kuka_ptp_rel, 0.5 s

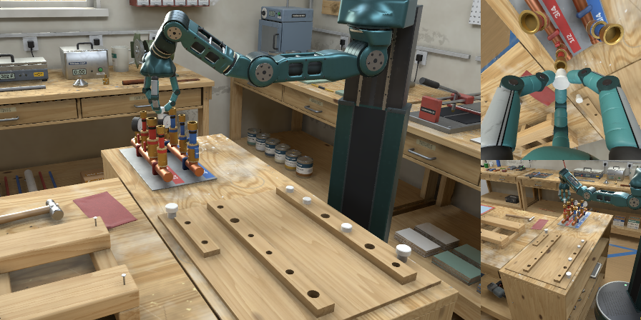R joints 43 80 45 -31 -97 -139, 497 -462 234, 0 1 -100, 9 100 1, 18, tips 0 -18 152, 16 9 151, -14 8 152. Torso joints 599. Base. Camera 1510 380 594, -81 -46 -37, -50 87 3

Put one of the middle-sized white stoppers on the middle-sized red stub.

PTP_REL {A1 0.00, A2 -2.89, A3 1.91, A4 0.05, A5 0.86, A6 0.50}
GRIP(3.3)
